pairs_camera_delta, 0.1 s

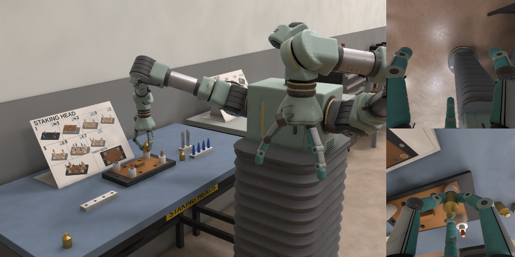R -218 88 1822, 2 96 29, 100 -3 4, 20, tips 0 -17 146, 15 10 146, -16 10 146. L 231 71 877, 2 95 30, -99 -2 14, 142, tips 0 82 147, 71 -41 147, -71 -41 147. Base. Camera 698, -2 -95 -30

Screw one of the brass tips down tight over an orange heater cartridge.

R: position x=+1 y=-1 z=+0 rotation rx=+0.8 ry=+36.0 rz=+11.1 grip=-15 thumb thumb_x=+0 thumb_y=+24 thumb_z=-14 index index_x=-28 index_y=-17 index_z=-21 middle middle_x=+27 middle_y=-18 middle_z=-20 | L: position x=+0 y=+0 z=+0 rotation rx=+0.0 ry=+0.0 rz=+0.1
